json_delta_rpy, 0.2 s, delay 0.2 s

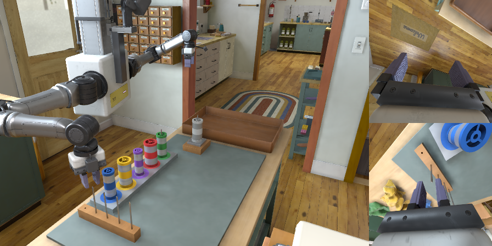R 258 -611 995, 0 0 -100, 66 76 0, 24. L 345 517 1135, 0 0 -100, 0 -100 0, 94. Base. Camera 698 -1266 1513, -19 90 -40, 98 21 0

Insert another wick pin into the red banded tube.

{"right": {"position": {"x": 0.3, "y": 0.0, "z": -12.6}}}
